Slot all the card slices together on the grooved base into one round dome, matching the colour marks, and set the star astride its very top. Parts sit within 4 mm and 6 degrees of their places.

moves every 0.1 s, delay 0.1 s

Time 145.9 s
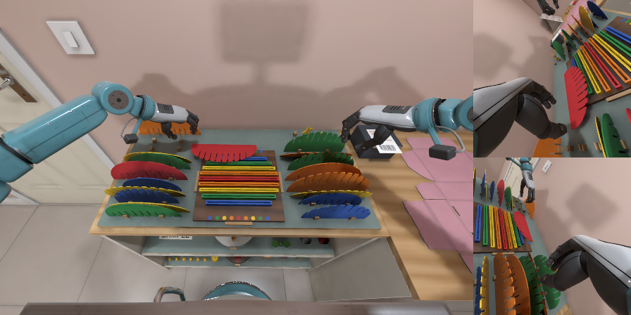C552 R576590332491599511437486577019t515530625i521564625m504564625e634551248 L461610361502597524407511465046t515483625i521423625m504422625e394565283 E500552

L545520519506514504500
L545521519506513504500
L542522519505512504500
L537523517504511504500
L525524511503508502500
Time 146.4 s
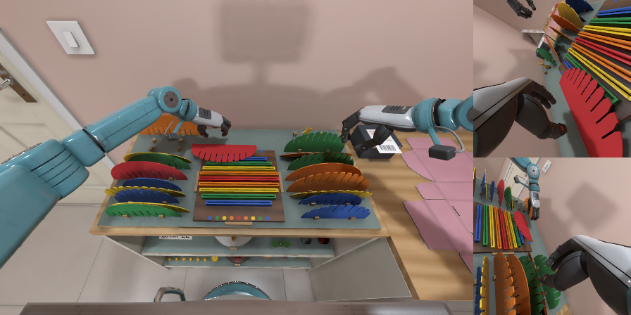C552 R576590332491599511437486577019t515530625i521564625m504564625e634551248 L484622371502595532401506489046t515483625i521422625m504422625e419569295 E500552

L512523505502504501500
L503516501
hold
hold
hold
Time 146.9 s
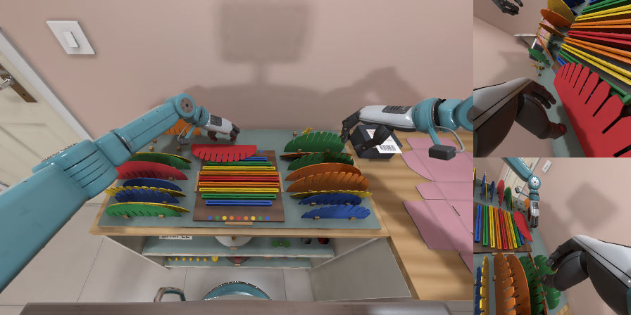C552 R576590332491599511437486576019t515530625i521564625m504564625e634551248 L489629373503594534400505495046t515483625i521422625m504422625e431572297 E500552

L500505501
L500510501501500500500
L500512501
L499510501
L500508501
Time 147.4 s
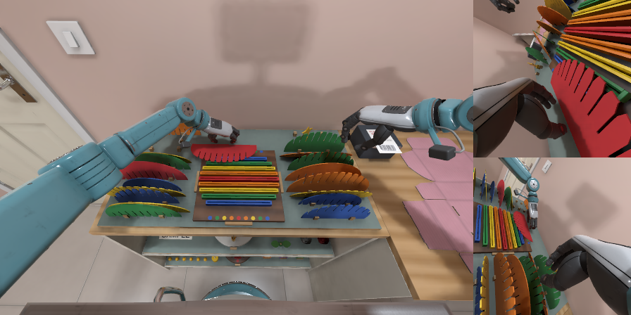C552 R576590332491599511437486577019t515530625i521564625m504564625e634551248 L489633373503594535400505495046t515483625i521422625m504422625e433573297 E500552

L501506500
L501504500500500501500
L500503501
hold
hold
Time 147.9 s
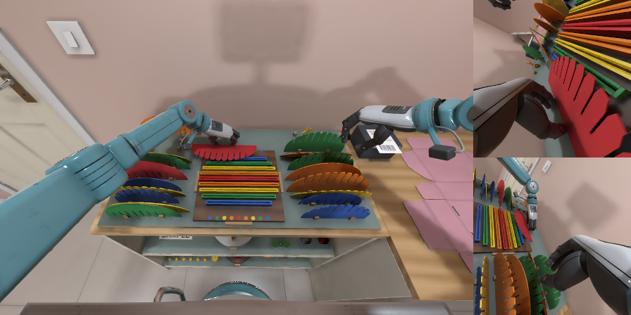C552 R576590332491599511437486576019t515530625i521564625m504564625e634551248 L489636374502594535400504495046t514483625i521422625m504422625e435573297 E500552

Lt501501500i501500500
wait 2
L499501498t501501500
L499501497
L500501496t501501500
L500501496i500501500
Lt500499500
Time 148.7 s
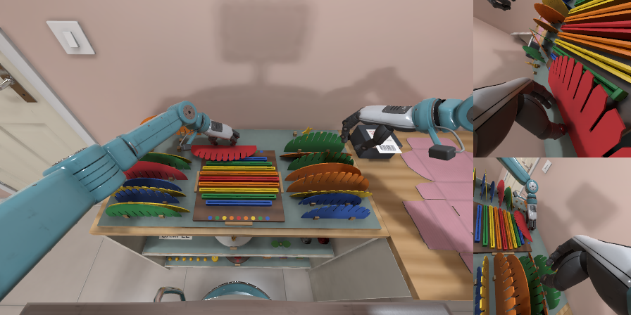C552 R576590332491599511437486576019t515530625i521564625m504564625e634551248 L489636373502594535400504495047t515484624i521422625m504422625e434574296 E500552

hold
hold
R498486499501501500500t500503499
R493472498502502501500t500507498i500497499m500499499
R479469498504505502500t500503499i499500500m499500500
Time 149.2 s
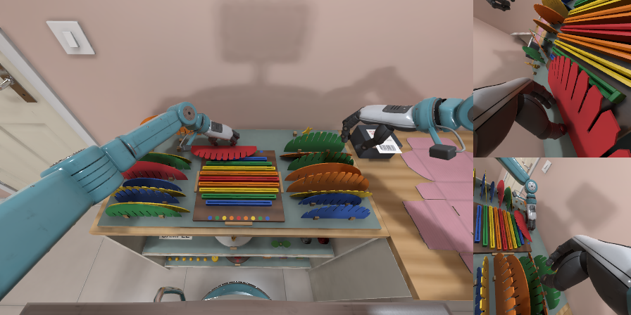C552 R575588331491599511437486577019t515530625i521564625m504564625e634551248 L489636372502594535400504495046t515484624i521423625m504422625e433574296 E500552

R463476499507508502500t500505499i500498500m500499500 Li501501500
R452484500509511503500t500506499i500496499m500498500
R447490501510512504500t501508498i500495498
R446494502511512504500i500496499
R446497503511512504500t500493502i500503502m500500501
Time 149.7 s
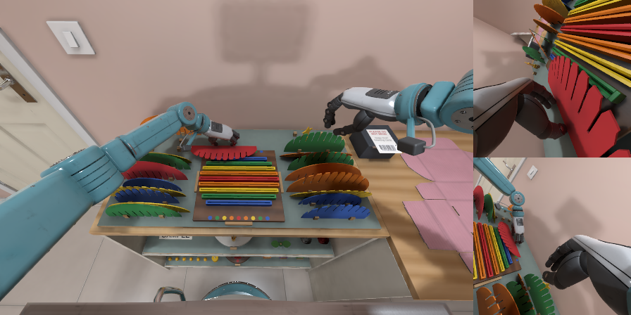C552 R556577332490596525451473583007t516539623i521559624m504562625e629557258 L489636372502594535400504495046t515483624i521423625m504422625e433574296 E500552

R446503503511511504500i500504502
R447510502511511504500t499491502
R449518502511511504500
R452525502510511503500 Li501501501
R455531502509510503500e450536505
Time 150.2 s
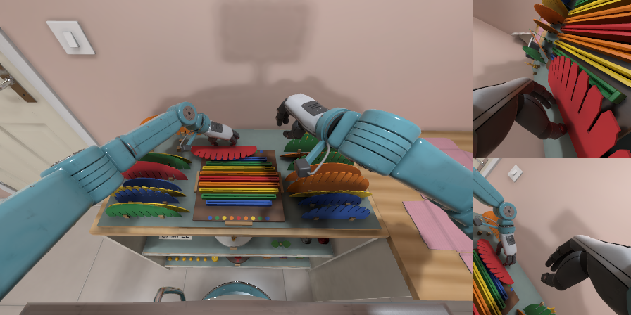C552 R528580334490589545471454584015t515532624i521562625m504562625e605579276 L489636372502594535400504495046t515483624i521423625m504422625e433574296 E500552

R458534502509509503500e455531498
R460537502509509503500e458528493
R460538501508509502500 Li502500500
R461539501508508502500
R461538502508508503500 Li501500499
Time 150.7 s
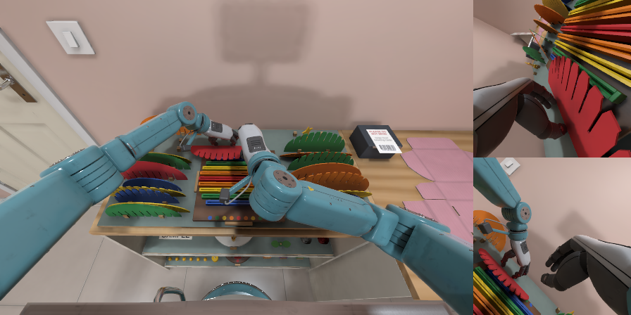C552 R505598335495580559488441580016t515531624i521562625m504562625e580596275 L489635372502594535400504495046t515483624i521423626m504422625e433574296 E500552

R463538503508508503500e458513490 L500502499i501500499
R466537505507507502500e460507493
R478531510504504501500
R490524513502502501500
R498514510
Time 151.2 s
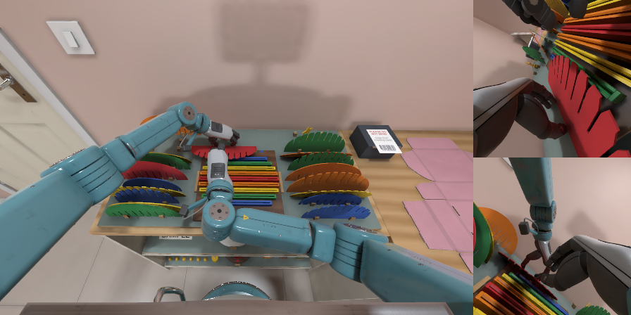C552 R487617338501572569500431572016t515531624i521562625m504562625e559602270 L489635372502594535400504495046t515483624i522422625m504422625e433574296 E500552

hold
hold
hold
hold
R500502505499500500500 Li500500501
R500505509498500500500
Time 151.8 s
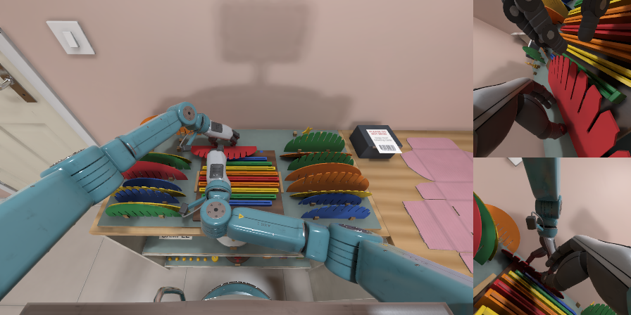C552 R487620340501572570501430572016t515531624i521562625m504562625e558602270 L489635372502594535400504495046t515483624i522423625m504422625e433574296 E500552

R500507510498500500500
R500508509
R500506508
R500505508
R501504509
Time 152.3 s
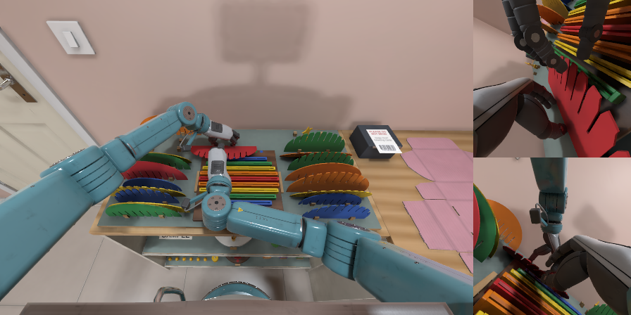C552 R487624345501573568501432573016t515531624i521562625m504562625e556601272 L489635372502594535400504495046t515483624i521423626m504422625e433574296 E500552

R501504509
R501504508
R501504507 Li501499499
R500502504
hold
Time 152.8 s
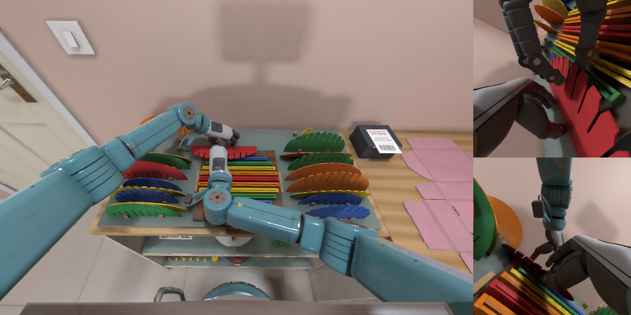C552 R487626349501573568501432573016t515531624i521562625m504562625e555600273 L489635372502594535400504495046t515483624i521423626m504422625e433574296 E500552

hold
R500499500t500502500i500497500m500497500
Rt500504500i500495500m500495500 Lt500501500
R500499500i500495500m500495500 Li500500501
R500499500t500504500i500494500m500494500
Rt500504500i500494500m500494500
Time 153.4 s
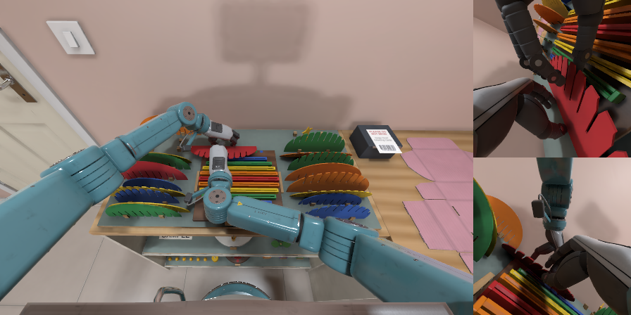C552 R487626349501573568501432573009t515534624i521558626m504558626e555600273 L489636372502594535400504495046t515484624i521422625m504422625e433574296 E500552

Rt500504500i500494500m500494500
Rt500504500i500495499
Rt500501499i500498499m500499499 Li501500500
Rt500505498i500497498m500499498
Rt501509497i500495498m500498498
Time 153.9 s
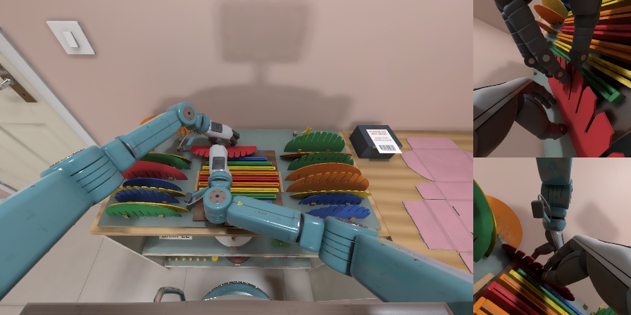C552 R487625349501573568501432573001t515537625i521552625m504552626e555600273 L489635372502594535400504495046t515484624i521423625m504422625e433574296 E500552

Rt501511497i499494498m500497499 L500500500
Rt501510497m500497499 L500490502
Rm500496499 L499477505i501499500
L498465505e487483507
L494461501499498499500
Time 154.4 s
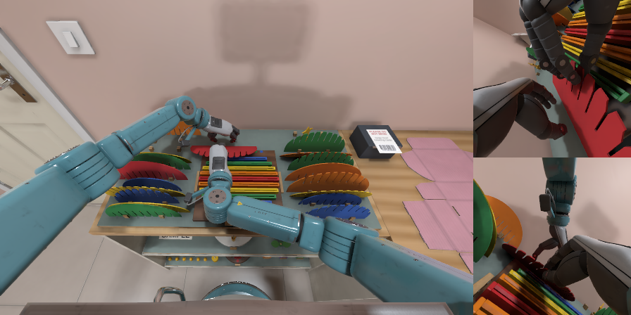C552 R487625349501573568501432573000t515538624i520552625m504552625e555600273 L489629373502594535400504495047t515484624i522423625m504422625e432573297 E500552

L481465491497492498500i499500500
L467472481495487496500
L459477475495485495500
L458478475494485494500
L459478475494485494500
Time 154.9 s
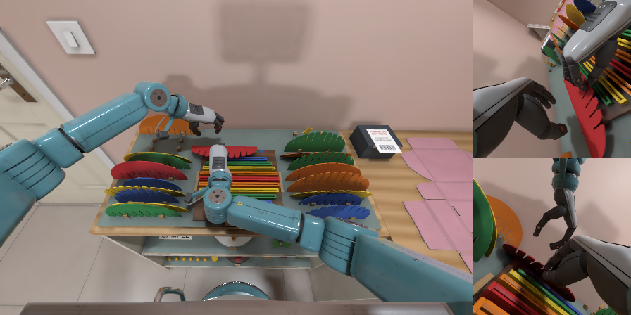C552 R487625349501573568501432573000t515538624i520552625m504552625e556600273 L475613365501596529403508476047t515484624i521422625m504422625e410567293 E500552

L459478475494484495500
R500500500 L458478475494484495500e459486471
L458479475493484495500e462484469
L459479476493485494500e466483468
L459479475494485494500
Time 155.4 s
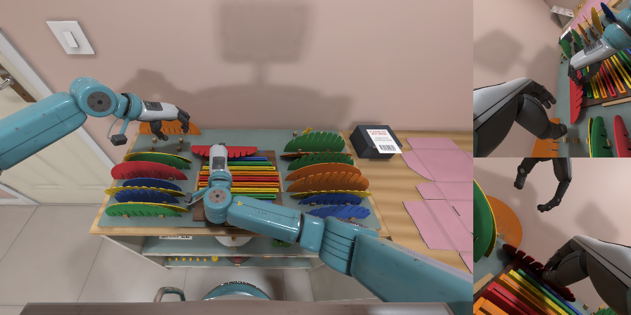C552 R487625349501573568501432573000t515538624i520552625m504552625e555600273 L452601352503598519416513448047t515484624i521422625m504422625e387562278 E500552

L459478475494484495500
L460480476494485496500
L467483481495488496500
L475488486496491497500
L487493493498495498500
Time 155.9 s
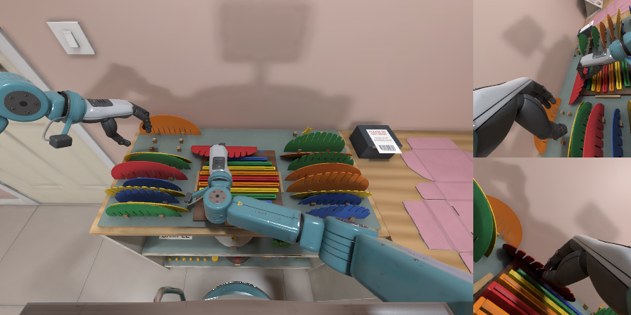C552 R487626350501573568501432573000t515538624i520552625m504552625e555600273 L433591340508599512433514427047t515484624i521422625m504422625e373552259 E500552

L496498498
L500500500
hold
R500499501499500500500
R500494503494500500500
R500489506489500500500e501493510
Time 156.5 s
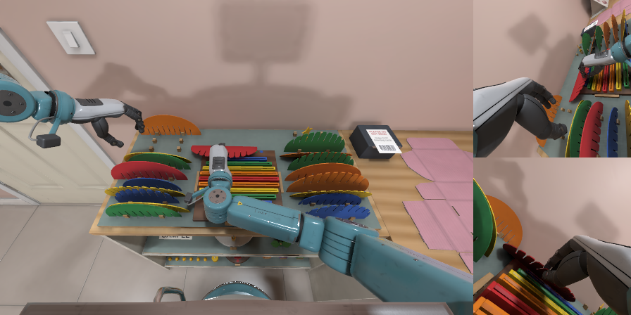C552 R487626350501574568501432574000t515538624i520552625m504552625e555600273 L431590338509599511435514425047t515484624i521422625m504422625e371550256 E500552

R500485511486500500500
R500483515484500500500
R500483518483500500500
R499484519483499500500e493478524
R500486521483499500500e494471528
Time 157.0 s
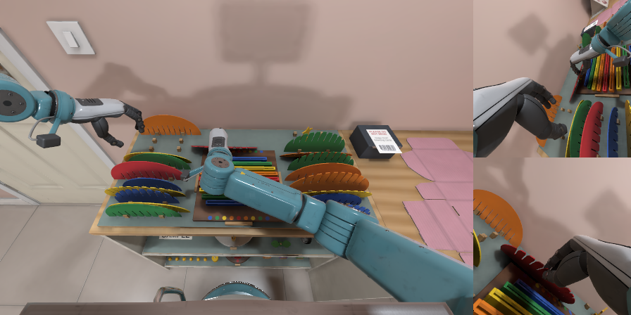C552 R487619355501588547501453588000t515538624i520552625m504552625e553594280 L431590339509599511435514425047t515484624i521422625m504422625e371550256 E500552

R500487523483500500500e492468527
R500490523483500500500e489466525
R500492524483500500500e487464523
R500493525483500501500t500509497i500494498e483462520
R500494524484500501500e478460516
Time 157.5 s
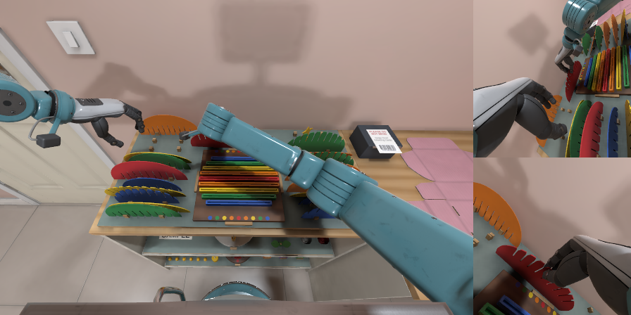C552 R487613366501598518500482598000t515539624i520552625m504551625e548577293 L431590338509599511435514425047t515484624i521422625m504422625e371550256 E500552

R500488519488500501500e481462513
R500482513492500500500e485467509
R501478507496501500500e494475507
R500477502e501482506
R501485500500500500500e503490504
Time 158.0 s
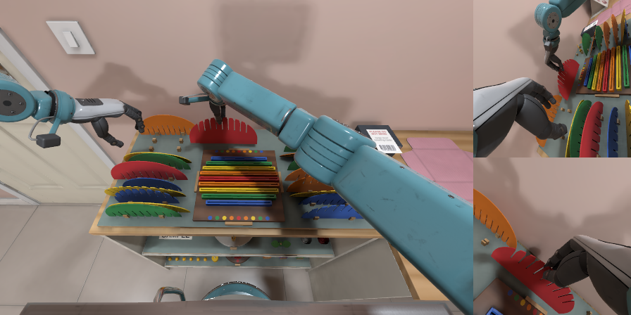C552 R487606374500600498501502600000t515539624i521552625m504552625e540559300 L431590338509599511435514425047t515484624i521422625m504422625e371550256 E500552

Re501497502
R500500500
hold
R500500498
R504500488501500500500e518504504
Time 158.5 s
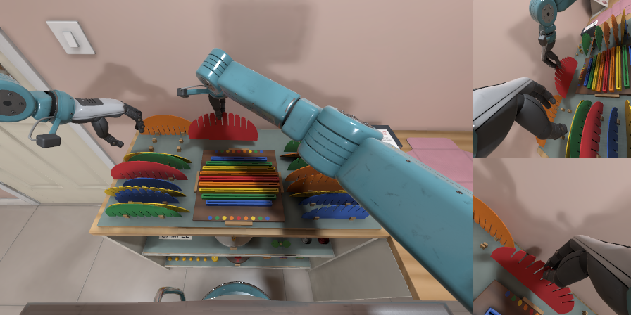C552 R487602374500600498501502600000t515539624i521552625m504552625e541556300 L431590338509599511435514425047t515484624i521422625m504422625e371550256 E500552

R508500476e534505506
R513502463502499499500e543506506
R516502455502499499500e543510502
R517503451502499499500e538513498
R516502451502500499500e532513495
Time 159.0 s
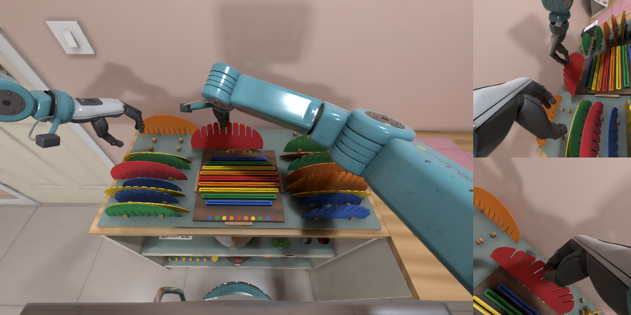C552 R492602360501600501500499600000t515539624i521552625m504552625e558560302 L431590338509599511435514425047t515484624i521422625m504422625e371550256 E500552

R516502451502500499500e527512494
R516502454502499498500e523510494
R513502462e517508495
R509501472501500499500e511506497
R505500485
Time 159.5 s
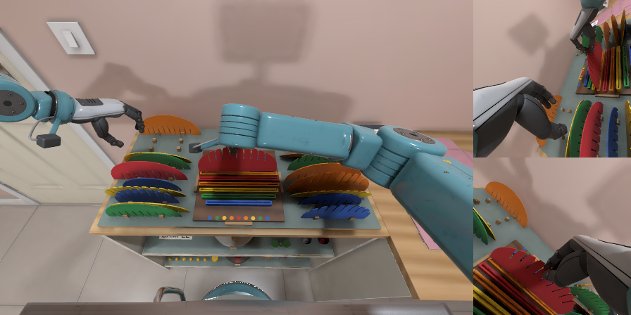C552 R500603336503600506498494600000t515539624i521552625m504552625e572566300 L431590339509599511435514425047t515484624i521422625m504422625e371550256 E500552

R502500495
hold
hold
R499502499501500500500
R499504499
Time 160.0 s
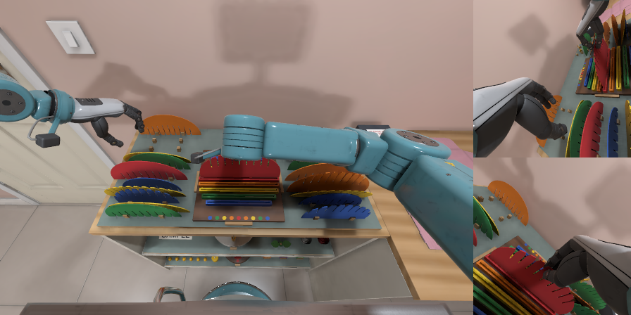C552 R501603332503600507499493600000t515539624i521552625m504552625e573566299 L431590338509599511435514425047t515484624i521422625m504422625e371550256 E500552

R499505499501500499500
R500505500
R498505500
R497503500
R497502500
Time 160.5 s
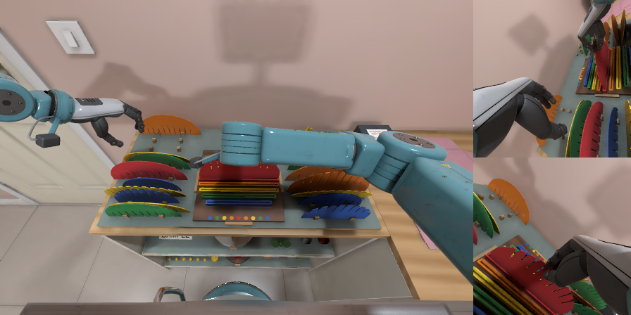C552 R501606332504600508499492600000t515539624i521552625m504552625e572568299 L431590338509599511435514425047t515484624i521422625m504422625e371550256 E500552

hold
R501503500500500501500
R503504500500500503500
R503505500
R503505500500499502500
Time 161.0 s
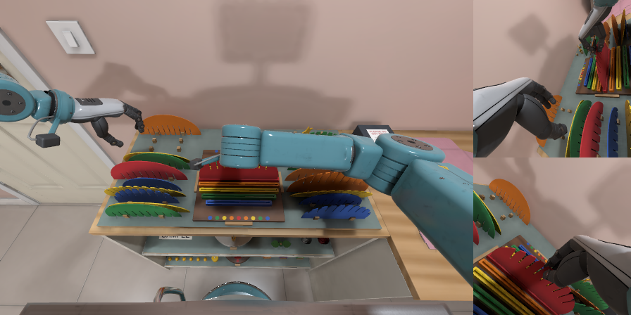C552 R500607332503600508499492600000t515539624i521552625m504552625e573569298 L431590338509599511435514425047t515484624i521422625m504422625e371550256 E500552

R501505500
R500504500
R500502500
hold
hold
